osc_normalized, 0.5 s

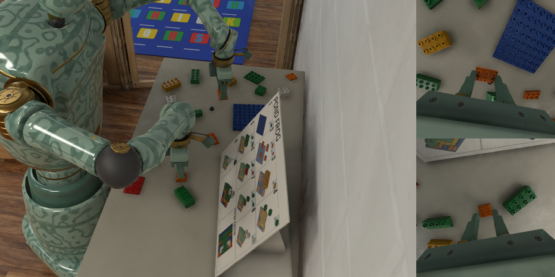R 456 -91 779, 0 -1 -100, 24 -97 1, 30. L 517 262 799, 0 0 -100, 31 -95 0, 41. Base. Camera 705 -922 1790, -14 69 -71, 98 20 0

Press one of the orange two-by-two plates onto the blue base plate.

[0.000, 0.000, 0.000, 0.000, 0.000, 0.000, 0.45, 0.336, -0.192, -0.097, 0.000, 0.003, -0.223, 0.44, 0.000, 0.000, 0.000]
